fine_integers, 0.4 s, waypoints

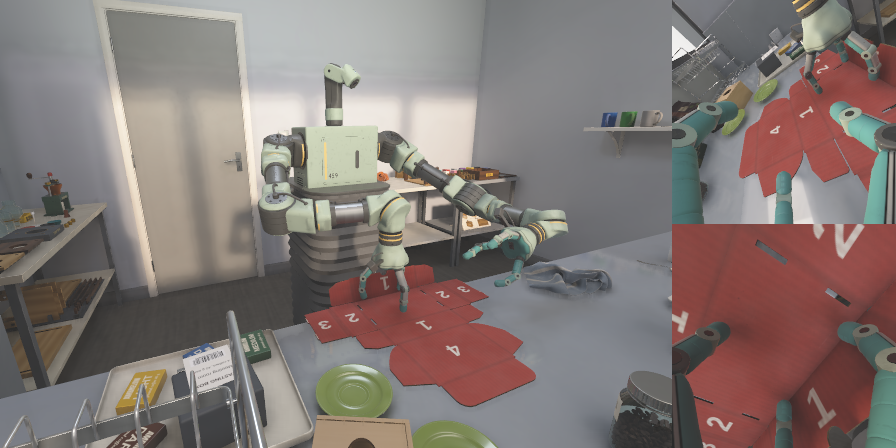R 492 -51 809, -1 0 -100, -100 0 1, 115, tips 0 -66 147, 57 33 147, -57 33 147. L 618 148 917, 4 -97 -26, -99 -1 -10, 100, tips 0 58 147, 50 -29 147, -50 -29 147. Base. Camera 1175 -491 1238, -88 38 -27, 40 92 -2
49240,-5121,80914,22188,-22184,-59,11513,0,-6560,14669,5676,3281,14656,-5670,3286,14654,61838,14771,91722,13684,-14681,11690,10024,0,5818,14690,5048,-2870,14685,-5030,-2909,14661,0,0,0

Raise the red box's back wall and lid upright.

49214,-5203,80848,22190,-22183,-65,11464,0,-6578,14666,5688,3306,14631,-5638,3317,14657,65423,14243,89324,15239,-11000,11674,10067,0,5782,14685,5051,-2851,14668,-4995,-2870,14656,3,-7,0
